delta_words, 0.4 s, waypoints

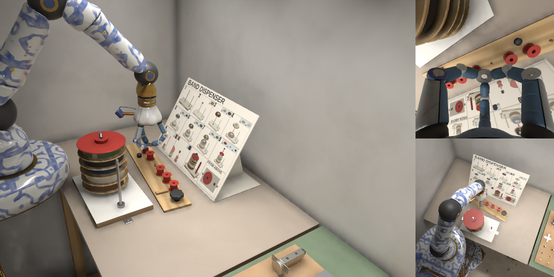R -180 572 1043, -1 100 -2, 46 2 89, 25, tips 0 -22 132, 18 10 132, -16 10 132. Base. Camera 676, 2 46 89, 100 -4 0

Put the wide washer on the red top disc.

R left 30 up 80 near 30 tipaway 0 close 15t500503499i496498498m504498498 B500500500
